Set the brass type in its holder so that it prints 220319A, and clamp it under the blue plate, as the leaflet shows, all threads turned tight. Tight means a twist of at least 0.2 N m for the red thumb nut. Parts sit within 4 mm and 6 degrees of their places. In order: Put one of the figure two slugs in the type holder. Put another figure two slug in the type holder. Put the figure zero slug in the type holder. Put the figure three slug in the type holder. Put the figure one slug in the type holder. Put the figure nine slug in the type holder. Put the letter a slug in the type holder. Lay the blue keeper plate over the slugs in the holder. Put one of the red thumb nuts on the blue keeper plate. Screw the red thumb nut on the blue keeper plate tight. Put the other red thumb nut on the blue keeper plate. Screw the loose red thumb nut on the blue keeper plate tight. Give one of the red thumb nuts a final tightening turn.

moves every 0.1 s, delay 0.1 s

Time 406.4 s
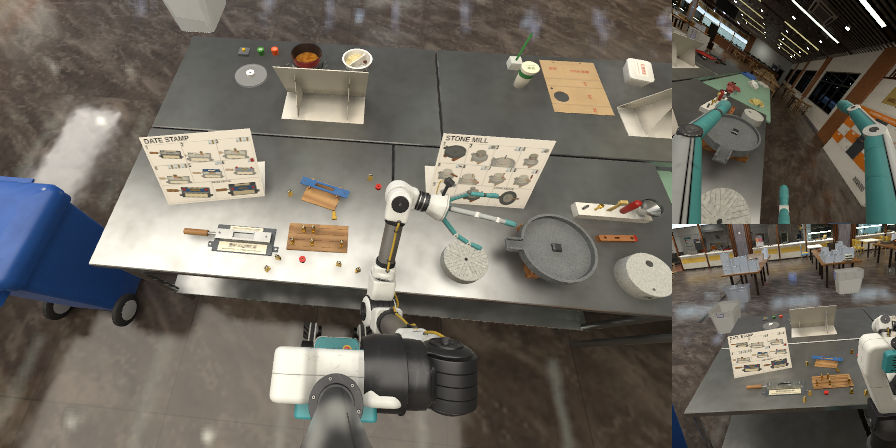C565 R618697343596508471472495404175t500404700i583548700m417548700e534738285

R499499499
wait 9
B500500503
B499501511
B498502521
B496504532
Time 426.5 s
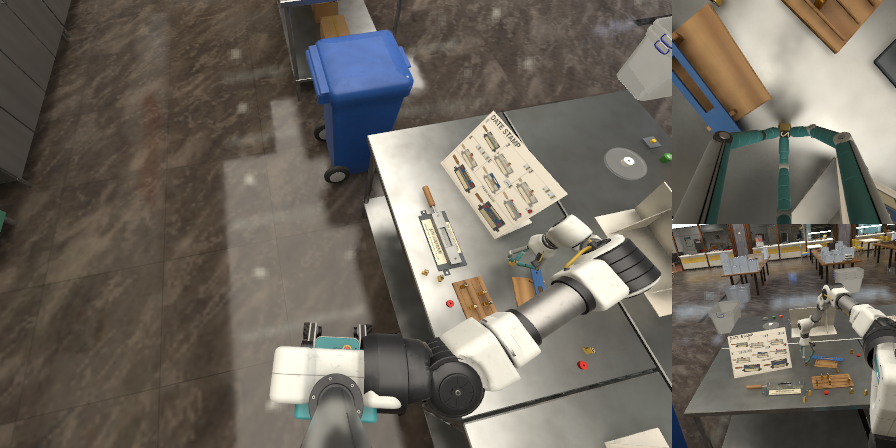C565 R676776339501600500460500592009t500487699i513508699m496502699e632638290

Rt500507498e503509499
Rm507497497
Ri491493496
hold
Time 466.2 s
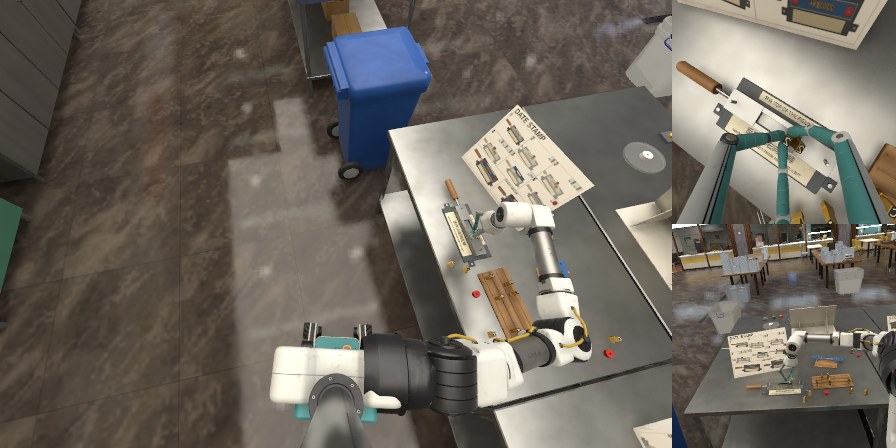C565 R641771369508596526523523406007t500496698i512505699m488505699e635693261

hold
R498494500497500499500
R496490501494501498500
R495489504488502496500
R493491506483503493500
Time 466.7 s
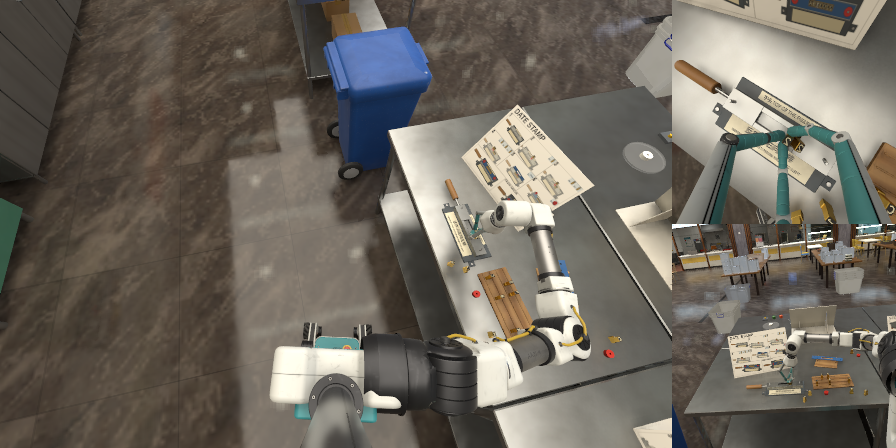C565 R640770370509597523523521405007t500496698i512506699m488505699e635693263

R492493507480504492500
R492494507481504492500
R494495505
R496496502493501497500
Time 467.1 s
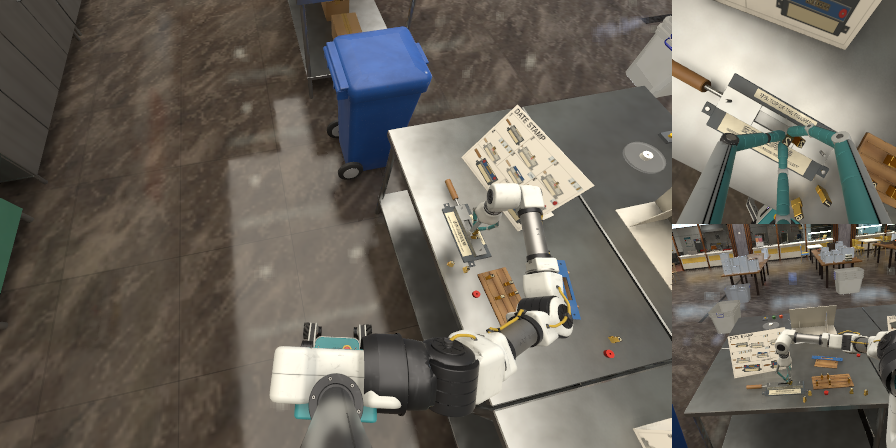C565 R639768370516599505520501402007t500496698i512506699m488505699e630695277

hold
hold
hold
hold
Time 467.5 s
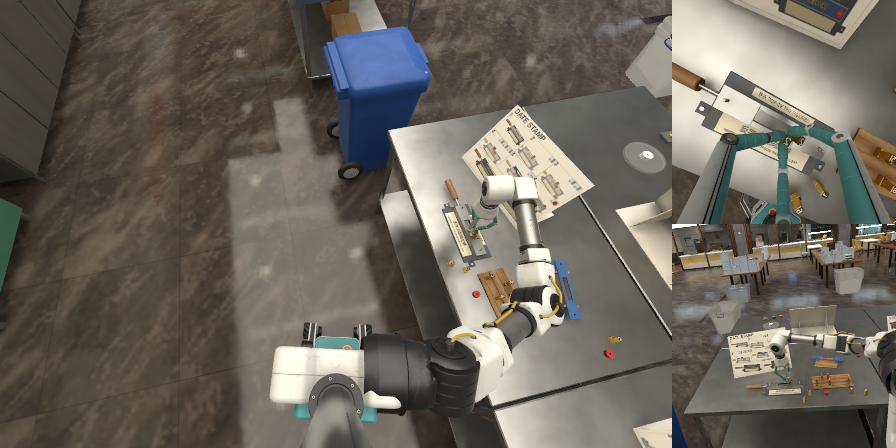C565 R639768370518598498519495402007t500496698i512506699m488505699e628695281

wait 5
R499498498
hold
hold
hold
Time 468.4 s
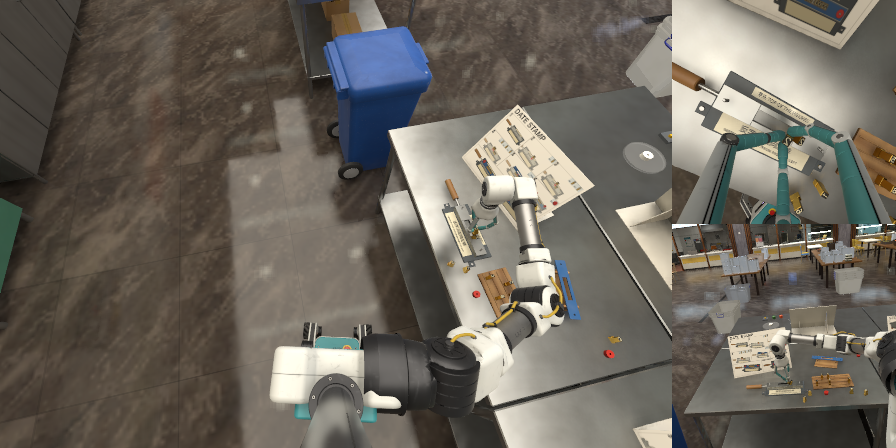C565 R639768370518598498520495402007t500496698i512506699m488505699e628695281

R499498499501500500500
R500499496507499499500
R500499494513498499500
R501500490519498499500
R500500490521497500500
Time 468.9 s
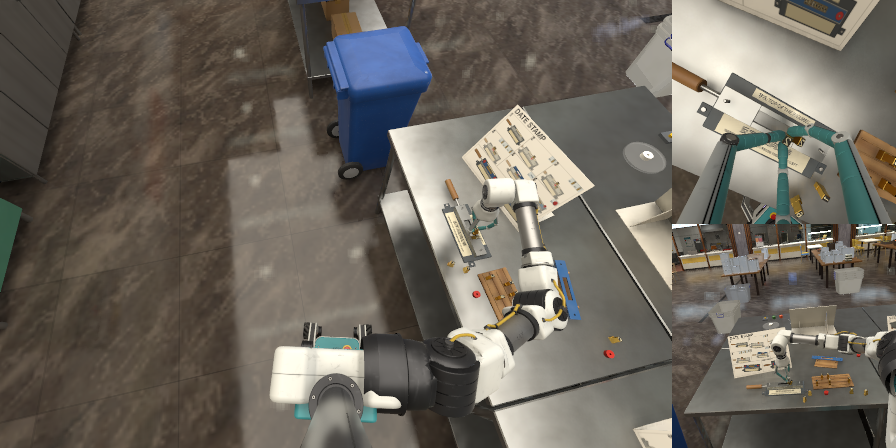C565 R639768370519598504520500402007t500496698i512506699m488505699e630694277

R499500493516498500500
R498501496
R497501499504499501500
R498501499501500503500
